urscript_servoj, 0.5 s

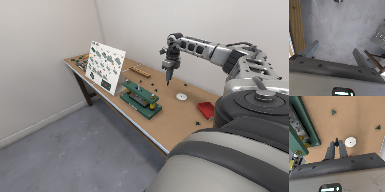R joints 72 83 -69 76 -93 92 -7, 388 -572 930, 0 0 -100, 0 -100 0, 14. L joints 133 35 -113 86 124 -97 46, 449 187 1144, 0 0 -100, 0 100 0, 110. Torso joints 384. Base. Head -46 40. Camera 98 -61 1267, 53 -55 -64, -72 -70 0
servoj([1.2520, 1.4434, -1.2003, 1.3248, -1.6238, 1.6137, -0.1246]) # right
rq_move(221) # right
servoj([2.3286, 0.6178, -1.9702, 1.5057, 2.1627, -1.6911, 0.8013]) # left
rq_move(0) # left
set_torso([0.384])
set_base([0.000, 0.000, 0.0000])
set_head([-0.8001, 0.7002])

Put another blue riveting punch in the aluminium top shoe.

servoj([1.3124, 1.3030, -1.1429, 1.5192, -1.6479, 1.7454, 0.1964]) # right
rq_move(254) # right
set_head([-0.7989, 0.6999])
